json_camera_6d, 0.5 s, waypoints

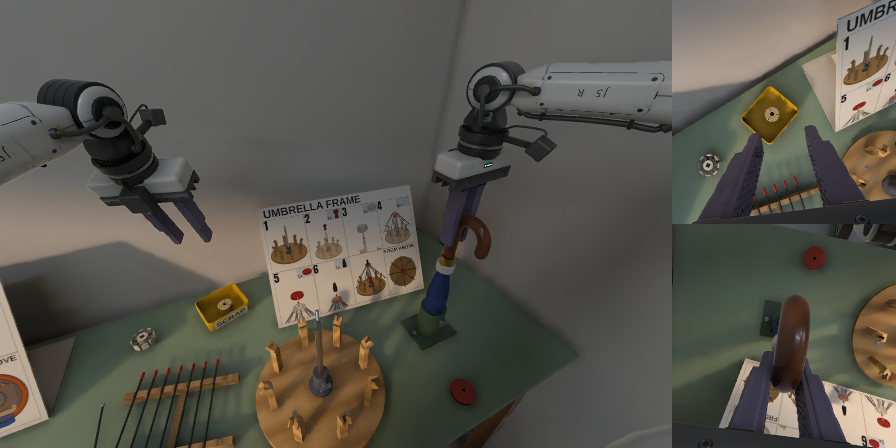R 224 23 544, 0 83 56, -89 26 -39, 22. L -271 21 536, 6 58 81, 100 -7 -3, 45. Base. Camera 601, 0 -83 -56
{"right": {"position": [0.224, 0.023, 0.544], "rotation": [0.464, 0.493, -0.735, -0.886, 0.259, -0.385], "gripper": 0.022}, "left": {"position": [-0.271, 0.021, 0.536], "rotation": [-0.036, -0.809, 0.587, 0.997, -0.065, -0.029], "gripper": 0.045}, "base": [0.000, 0.000, 0.000]}

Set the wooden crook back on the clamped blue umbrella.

{"right": {"position": [0.224, 0.028, 0.546], "rotation": [0.421, 0.505, -0.753, -0.907, 0.236, -0.349], "gripper": 0.000}, "left": {"position": [-0.271, 0.021, 0.536], "rotation": [-0.036, -0.809, 0.587, 0.997, -0.066, -0.029], "gripper": 0.045}, "base": [0.000, 0.000, 0.000]}
